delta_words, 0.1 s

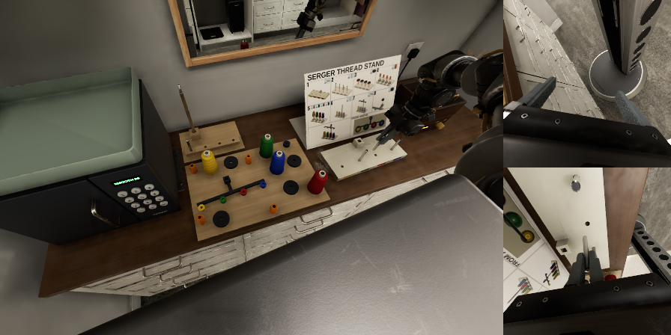R 488 607 516, -33 94 -12, 34 0 -94, 9. L -215 711 -78, 65 75 17, -39 51 -77, 110. Base. Head -22 57. Camera 1621, 0 84 54, 100 0 0

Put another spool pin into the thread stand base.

R right 18 down 9 near 6 ccw 1 close 9 L right 0 B500500500 E501500
